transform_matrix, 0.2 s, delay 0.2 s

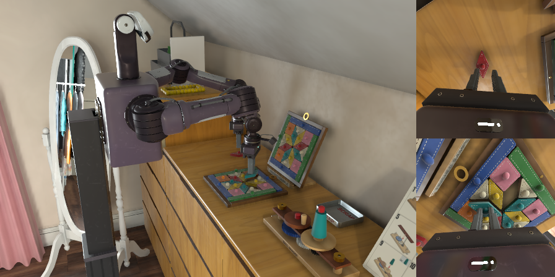R 534 22 1089, -1 0 -100, -67 -75 0, 14. L 607 296 1096, 0 -1 -100, -49 -87 1, 28. Base. Camera -130 -1228 1759, 33 88 -35, 93 -36 -2
right matrix: 0.746 -0.666 -0.008 0.534 -0.666 -0.746 0.002 0.022 -0.007 0.004 -1.000 1.089; gripper: 0.014
left matrix: 0.874 -0.486 0.004 0.607 -0.486 -0.874 -0.010 0.296 0.009 0.007 -1.000 1.096; gripper: 0.028
base: 0.000 0.000 0.000

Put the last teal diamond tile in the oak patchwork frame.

right matrix: 0.746 -0.666 -0.006 0.534 -0.666 -0.746 0.002 0.023 -0.006 0.003 -1.000 1.080; gripper: 0.000
left matrix: 0.886 -0.463 0.003 0.612 -0.463 -0.886 -0.002 0.304 0.004 0.000 -1.000 1.077
